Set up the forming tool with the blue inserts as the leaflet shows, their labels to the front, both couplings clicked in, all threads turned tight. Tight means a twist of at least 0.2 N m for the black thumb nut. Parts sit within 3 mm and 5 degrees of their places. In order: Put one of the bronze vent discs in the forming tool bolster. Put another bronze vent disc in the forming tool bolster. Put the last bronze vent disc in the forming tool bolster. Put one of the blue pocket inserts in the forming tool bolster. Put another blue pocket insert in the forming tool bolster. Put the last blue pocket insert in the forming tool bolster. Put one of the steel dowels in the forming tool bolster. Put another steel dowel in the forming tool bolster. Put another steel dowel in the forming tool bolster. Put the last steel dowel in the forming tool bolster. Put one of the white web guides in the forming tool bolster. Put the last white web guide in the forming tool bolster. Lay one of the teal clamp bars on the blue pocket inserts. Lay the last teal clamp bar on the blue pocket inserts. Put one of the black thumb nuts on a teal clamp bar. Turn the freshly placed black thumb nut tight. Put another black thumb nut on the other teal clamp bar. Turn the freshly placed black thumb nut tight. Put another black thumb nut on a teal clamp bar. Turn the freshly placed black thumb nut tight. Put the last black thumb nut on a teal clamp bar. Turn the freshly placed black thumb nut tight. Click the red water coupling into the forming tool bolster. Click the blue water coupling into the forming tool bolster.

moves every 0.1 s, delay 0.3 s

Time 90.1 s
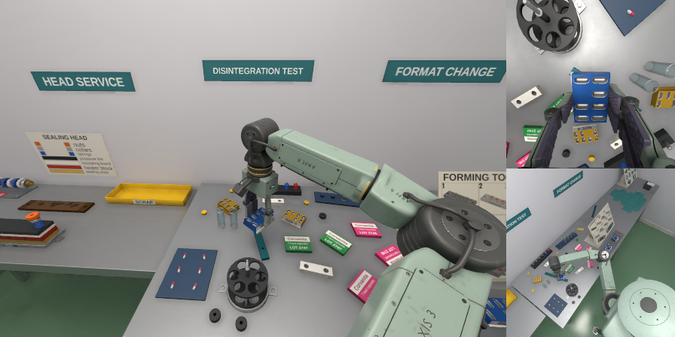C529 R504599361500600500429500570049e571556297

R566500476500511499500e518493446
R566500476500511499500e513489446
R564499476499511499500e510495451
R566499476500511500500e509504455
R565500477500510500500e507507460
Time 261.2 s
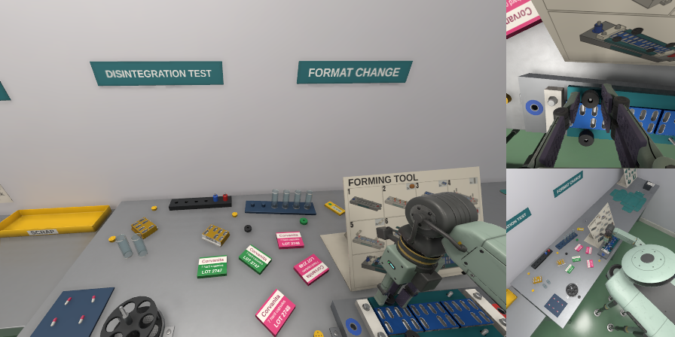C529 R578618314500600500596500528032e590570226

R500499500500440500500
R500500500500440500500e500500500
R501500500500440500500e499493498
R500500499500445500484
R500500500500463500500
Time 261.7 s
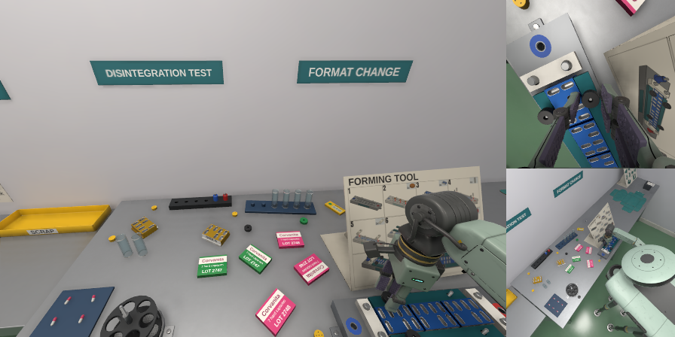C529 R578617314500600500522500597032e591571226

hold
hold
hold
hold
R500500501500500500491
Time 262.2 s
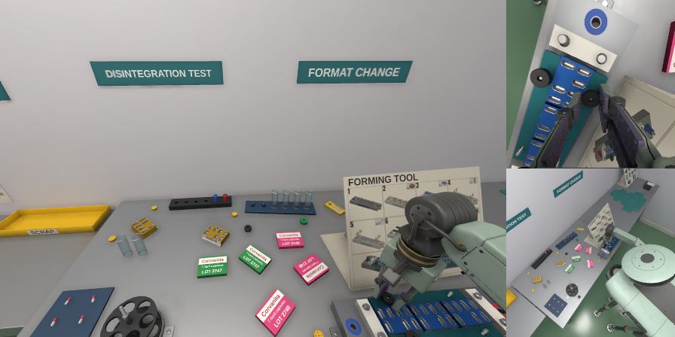C529 R578618314500600500450500587024e591571226

hold
hold
hold
hold
hold
hold
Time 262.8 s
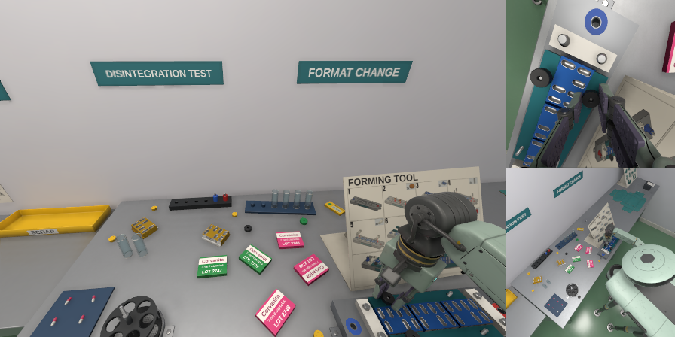C529 R578618314500600500450500587024e591571226

hold
R500500501501524500500
R500500501501549500500
R500500501500562500500
R500500501500563500500e495479497
R500499501500564500500
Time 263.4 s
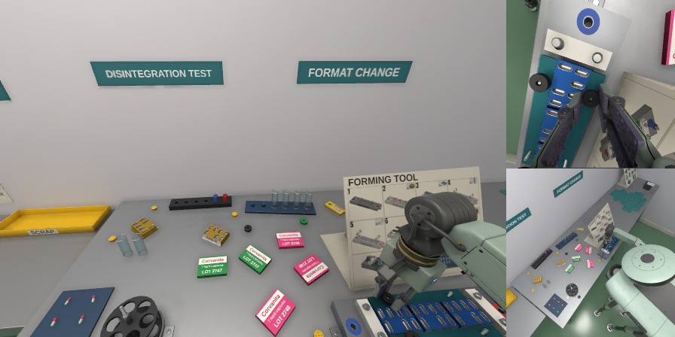C529 R578618314500600500459500591023e591570226

R500499501500563500500
R500499501500563500500
R500499501500563500500
R500499501500564500500
R501499501500564500500e495485500
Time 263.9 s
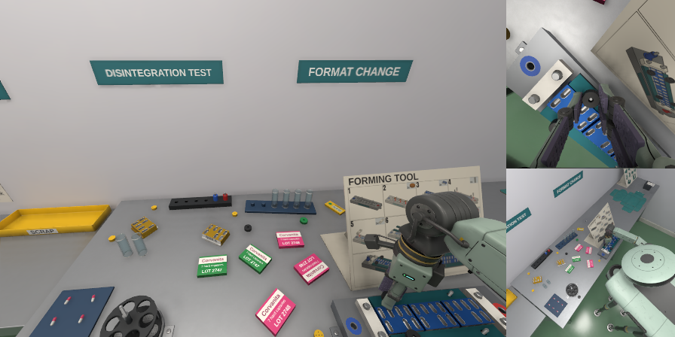C529 R578617314500600500563500578023e588561225

R501499501500564500500e499497501
R501499501500564500500
R501499501500563500500e501502501
R501499501500564500500e500499501
R501499501500565500500e502504501
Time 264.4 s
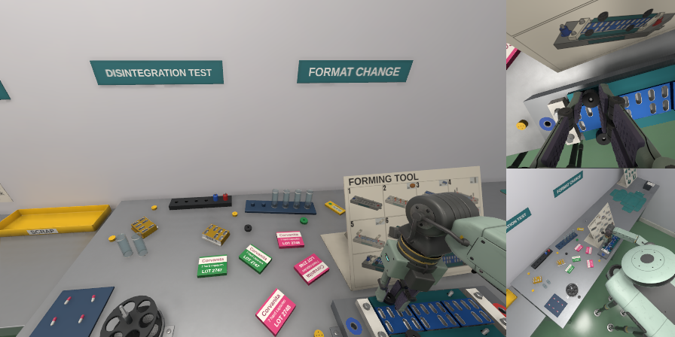C529 R578617314500600500598500479023e586554224

R501499500500562500500e500500501
R501499500500554500500
R501499500500541500500e498495501
R501499500500523500500e501502501
R500499500500510500500
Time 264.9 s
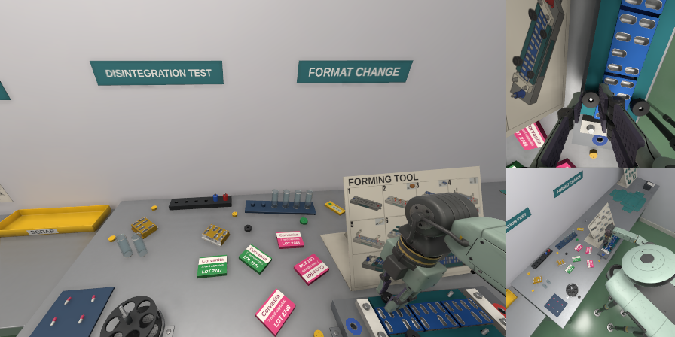C529 R578617314500600500517500402024e586554224

hold
hold
hold
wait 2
R500498501
hold
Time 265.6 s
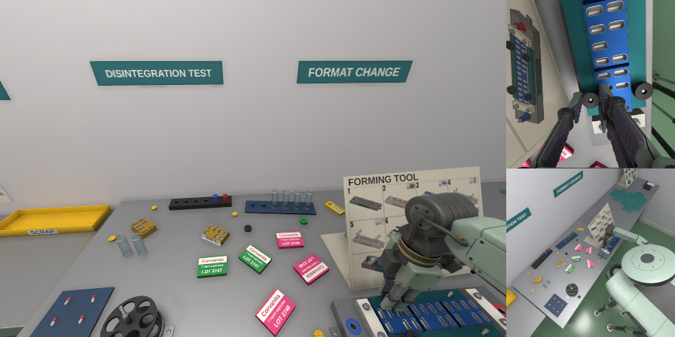C529 R578618314500600500490500400024e586554224

hold
R500498501500510500500
R500498501500518500500
R500498501500516500500
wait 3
R500498501501501500510
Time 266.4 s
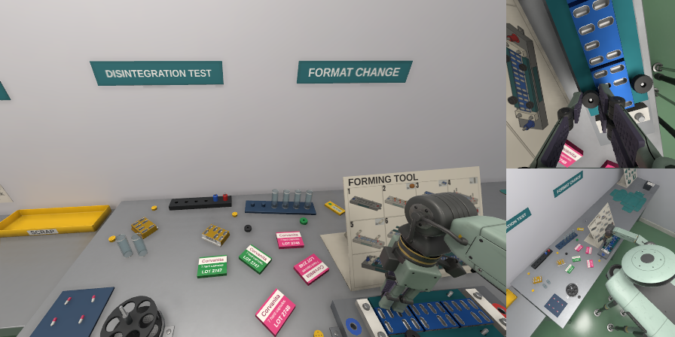C529 R578618314500600500475500403024e585552225

R500498501501501500509
hold
hold
hold
hold
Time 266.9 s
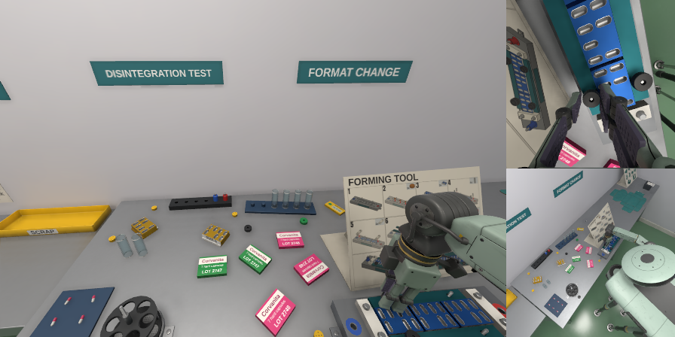C529 R578617315500600500473500404031e585552224

hold
hold
R500501499
hold
R500501500
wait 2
R500485500e503509501
R496471500500498500506e503508502
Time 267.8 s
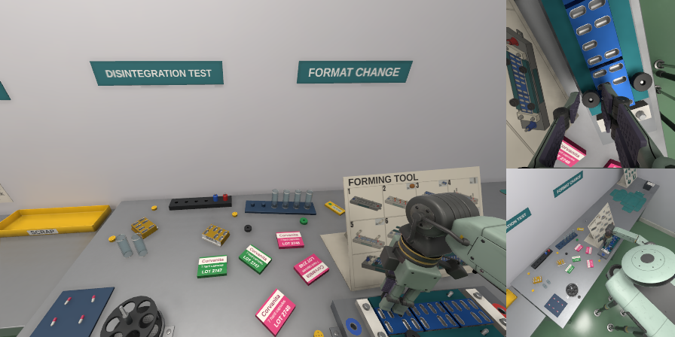C529 R578617314500600501473500404033e585552224

R478470503500489500500
R456480506499478500500
R439490510499467500500
R434497512500461500500
R434500517500456500500
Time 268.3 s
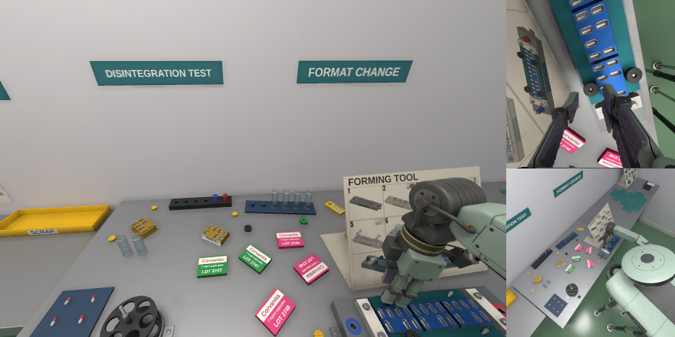C529 R575609315500600501478501402039e586553225

R437501523500454500500
R444500531500454501500e501508565
R448500536500453501500e497511569
R454500541500454501500
R457500544500454500500
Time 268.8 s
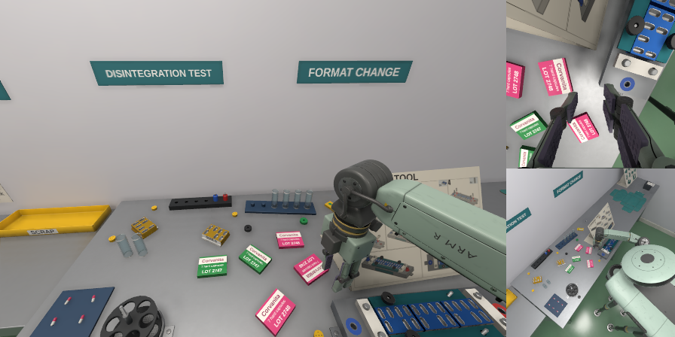C529 R544606322501600500544500410039e588552244

R459500547500454500500
R461500550501454501500
R462501554501454501500
R464500556501456500500
R464500555501460500500
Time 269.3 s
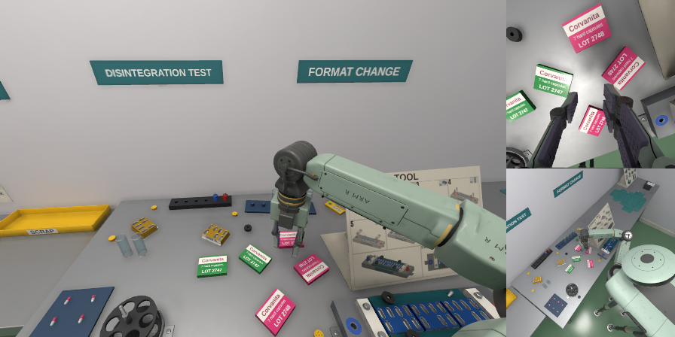C529 R520606343501600499596499471039e582556279

R466500553501465500500
R473501543501474500500
R481500533501483500500
R491500517502492501500
R498499507
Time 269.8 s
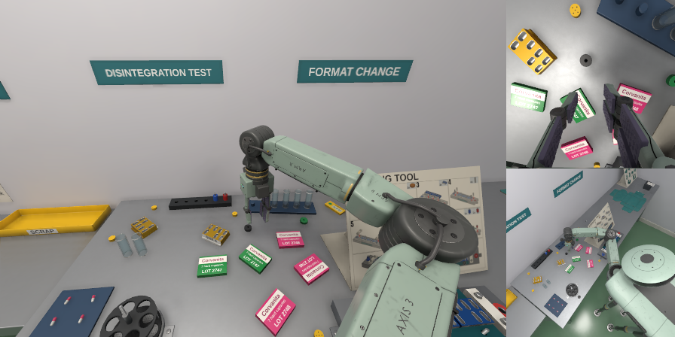C529 R502606367500600499592500538039e564560308

R501499501501500500500
hold
hold
R501513499
R500526497
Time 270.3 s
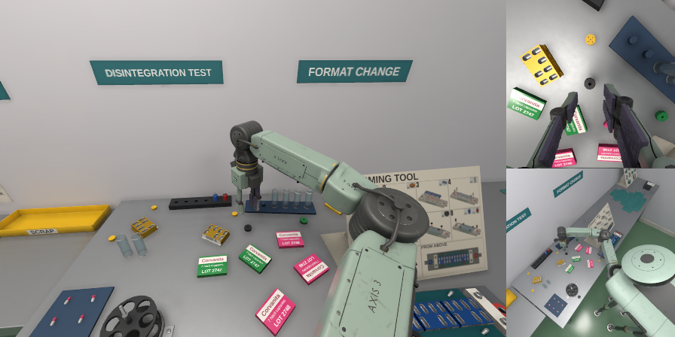C529 R495606379500600500582500558039e556561314

R500537497
R500537499
R500532500
R500524500
R500516500
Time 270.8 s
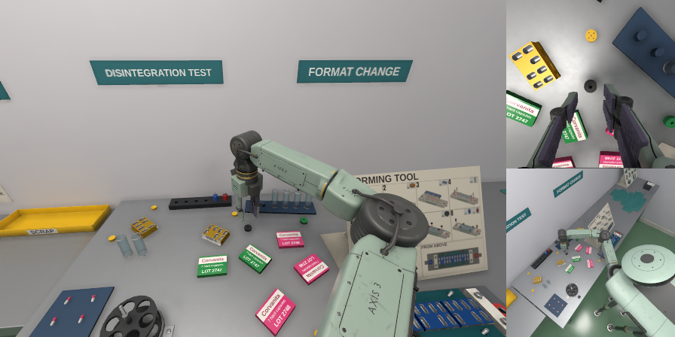C529 R495615378500600500582500557039e558565314

R500510500
R500506500
hold
hold
R500500500500500500482
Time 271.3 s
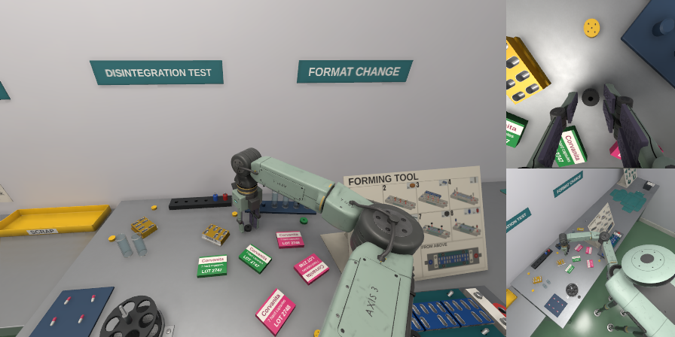C529 R495626378500600500582500557039e559571315

hold
hold
hold
hold
hold
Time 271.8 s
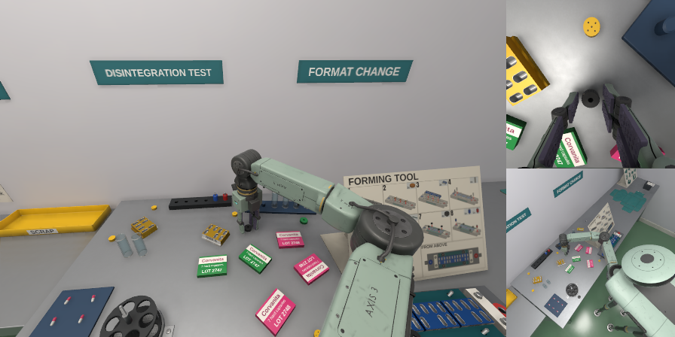C529 R495627378500600500582500557033e559571315

hold
hold
R500486500
R501470499500499500500e500489498
R506454492500496500500
R513452483500492500500
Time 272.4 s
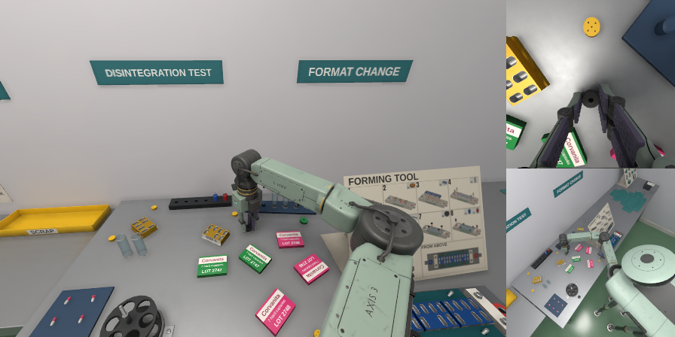C529 R495627378500600500582500557024e559571315

R524462469500486500500
R534477456499482500500e534481459
R540490447499479500500e540487449
R540497446499478500500
R542500445499476500500e537503442
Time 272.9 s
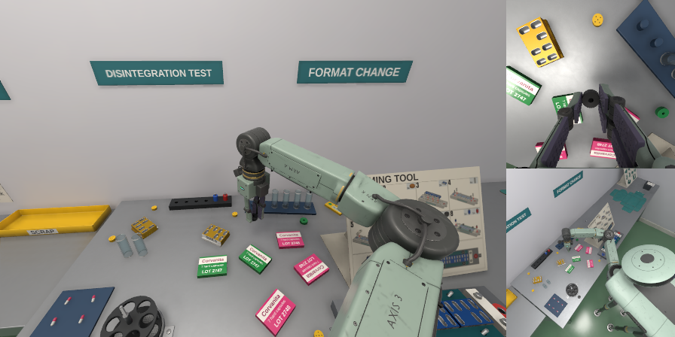C529 R502607369500600501573499569024e564563309

R543501447498475500500e531498438
R546501448498474500500e528503435
R549501452499473500500e522500431
R553501458499472500500e516498429
R557500463499472499500e510498431
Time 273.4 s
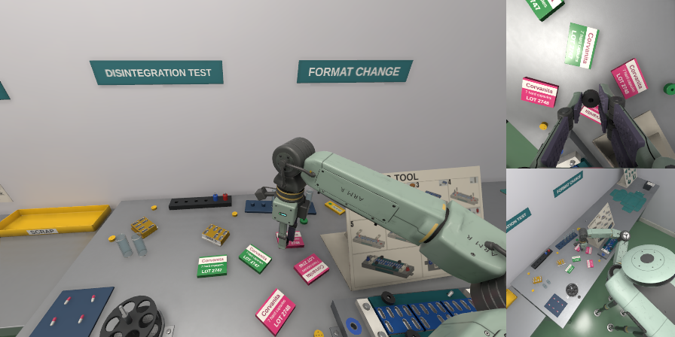C529 R521605345500600501544499590024e583560280

R561500468499472500500e503496435
R563501474499472500500e500501444
R566501481499472500500e497499454
R566501488500473499500e497502467
R567500493500474499500e497500478
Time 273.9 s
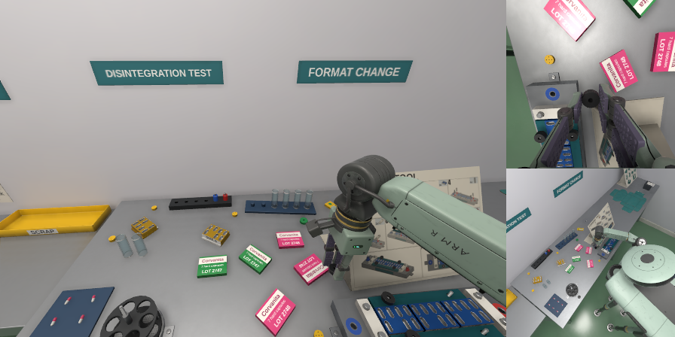C529 R552605322500600500492500600024e591560245

R567500497500475499500e497496487
R568500499500476499500e499499495
R568501500500478499500e502506503
R566501500500480499500e503508507
R560501501500483499500
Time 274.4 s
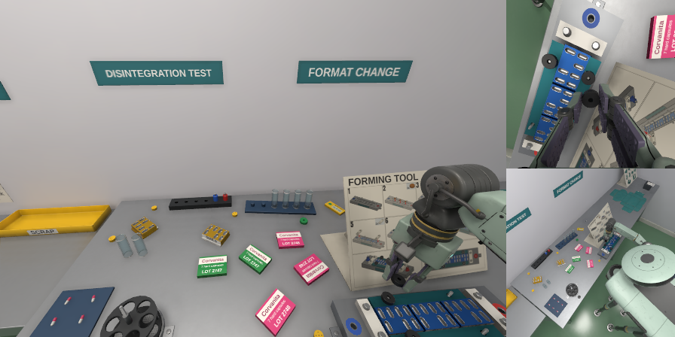C529 R585606318499600500449500586024e589561229

R549500501500487498500
R535501501500492499500
R519500501501496499500
R507500501501498499500
R501500501
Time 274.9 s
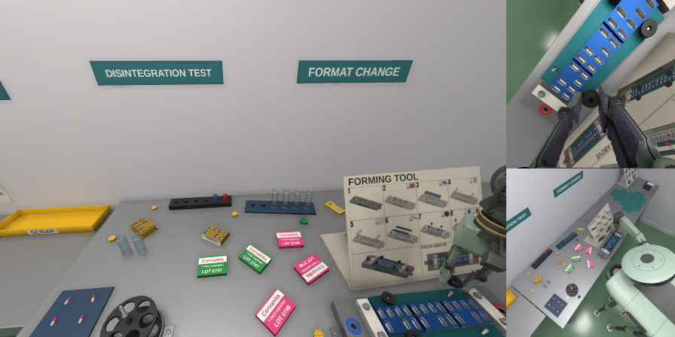C529 R615606317499600499426500567024e590563233

hold
R500502501
R500511501
R500520502
R500521501
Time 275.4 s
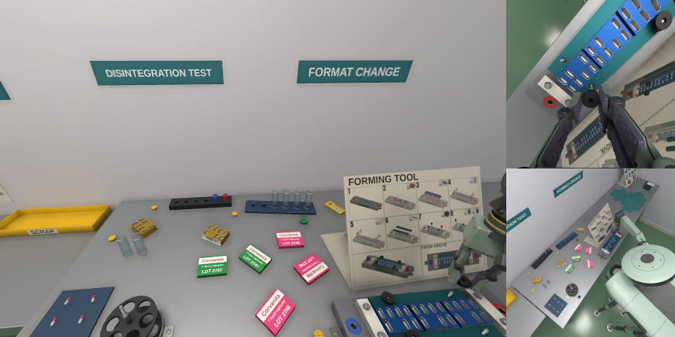C529 R618606317500600500424500565024e591564233

R500514500
R500509500
R500508500
R500509500
R500510500
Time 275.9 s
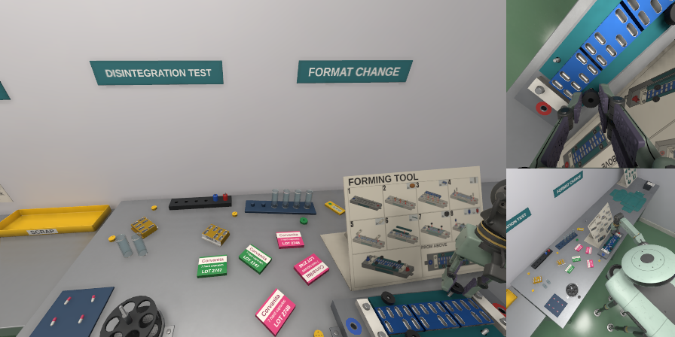C529 R618613318500600500424500565024e591567233

hold
hold
hold
R501500500500523500500
R501500500500547500500
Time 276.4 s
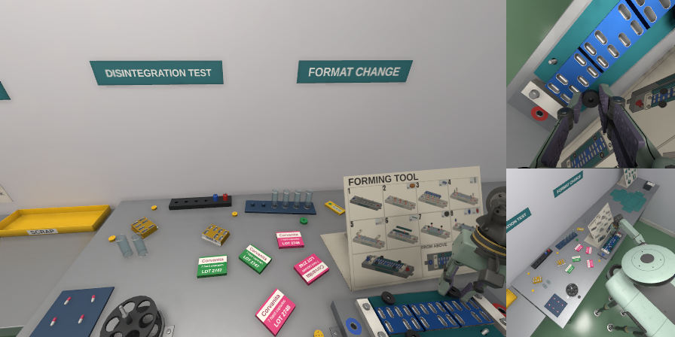C529 R618617318500600500424500565024e592569233

R501500501500560500500
R501500501500561500500
R501500501500560500500
R501500501500559499500
R501500501500561499500
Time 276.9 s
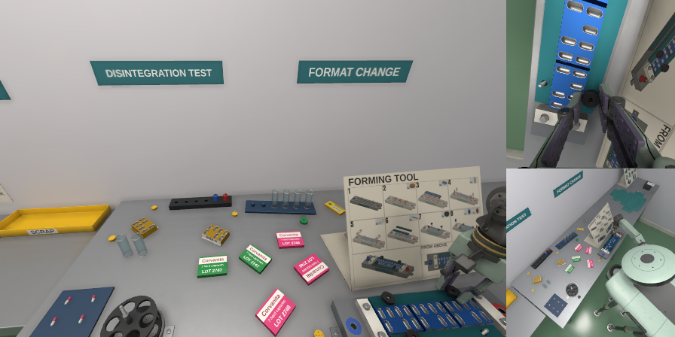C529 R618617318500600500476500597024e591568233

R501500501500560500500
R501500501500560500500
R501500501500561500500
R501500501500561500500
R501500501500561500500
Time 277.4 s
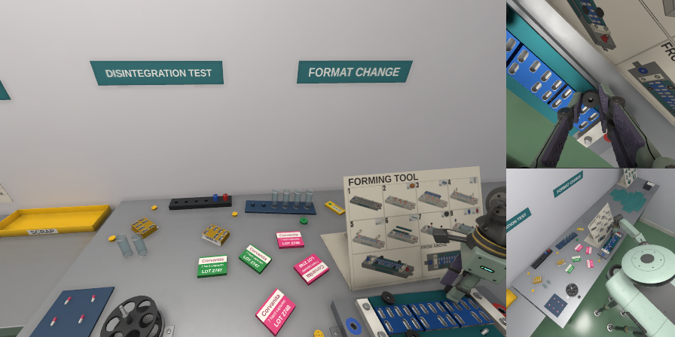C529 R618617318500600500571500570024e591564232

R501500501500560500500
R501500501500561500500
R502500501500561500500
R502500501500561500500
R502500501500561500500
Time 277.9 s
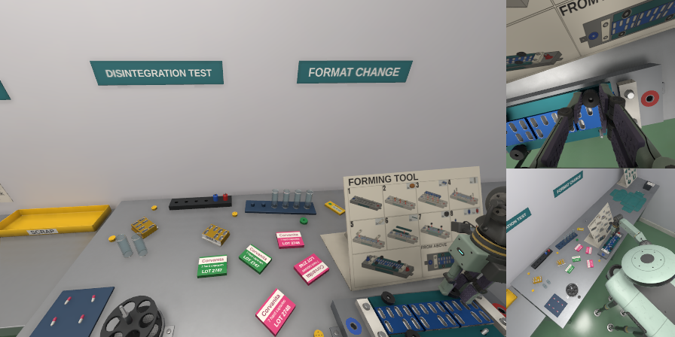C529 R618617318500600500596500473024e589559232

R502500501500561499500
R502500501500560499500e500500500
R502500501500560499500
R502500501500562500500e500500500
R502500500500561500500e501503500
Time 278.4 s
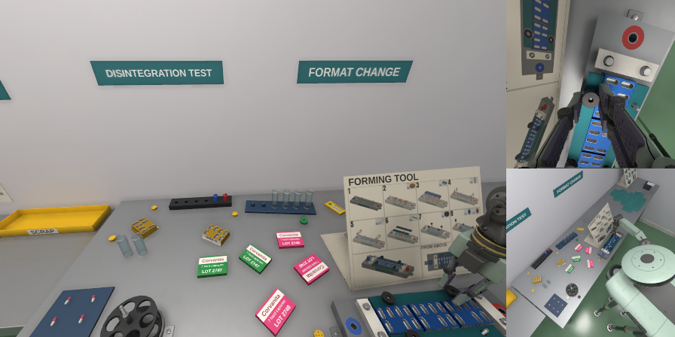C529 R618617318500600500524500403024e587552233

R501500500500562500500
R501500500500560499500e499496501
R501500500499560499500
R501500500500557500510
R501500500500537500509
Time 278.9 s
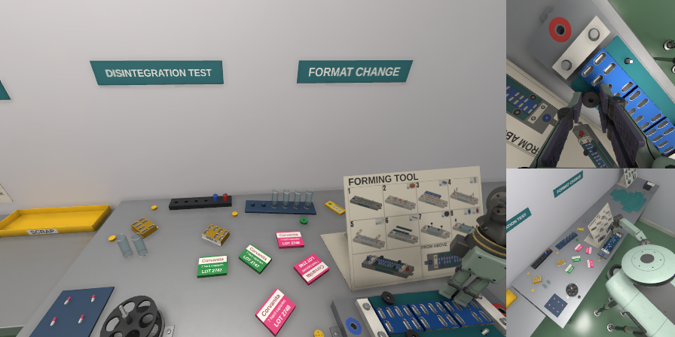C529 R618617318500600500428500431024e588553233

R501500500500516500500
hold
R500500500500496500500
R500500500500475500500
R500500500500452500500
